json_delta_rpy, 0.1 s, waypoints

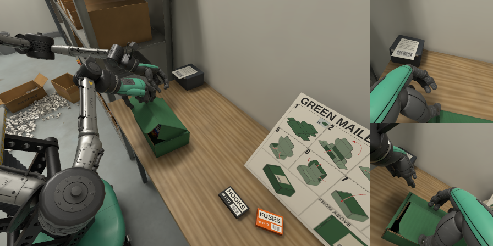R 482 -26 945, 18 11 -98, 98 -4 17, 61, tips 15 9 124, 23 84 125, 6 84 125, -10 41 66, -21 39 59. L 608 55 912, 20 -69 -69, -91 -39 13, 28, tips 15 -25 124, 24 -68 125, 6 -68 125, -10 -40 66, -21 -39 59. Base. Camera 338 -581 1394, 36 60 -72, 86 -51 1

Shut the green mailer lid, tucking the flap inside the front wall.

{"right": {"position": {"x": 1.4, "y": -0.4, "z": -0.7}, "rotation": {"roll": 0.0, "pitch": -0.4, "yaw": 0.0}, "grip": 0.61, "thumb": {"thumb_x": -1.0, "thumb_y": 2.0, "thumb_z": 1.0}, "index": {"index_x": 0.3, "index_y": 0.6, "index_z": 0.1}, "middle": {"middle_x": 0.3, "middle_y": 0.0, "middle_z": -0.4}, "little": {"little_x": -0.4, "little_y": 0.0, "little_z": -0.6}}, "left": {"position": {"x": 7.9, "y": -43.8, "z": -10.2}, "rotation": {"roll": 0.8, "pitch": 2.2, "yaw": -2.4}, "thumb": {"thumb_x": 0.6, "thumb_y": 0.2, "thumb_z": 0.0}, "index": {"index_x": 0.0, "index_y": 0.4, "index_z": -0.2}, "middle": {"middle_x": 1.0, "middle_y": 0.8, "middle_z": 0.0}, "ring": {"ring_x": -0.1, "ring_y": 0.0, "ring_z": -0.2}, "little": {"little_x": 0.2, "little_y": 0.1, "little_z": 0.0}}, "base": {"forward": 0.2, "left": -0.4, "turn_left": 0.0}}
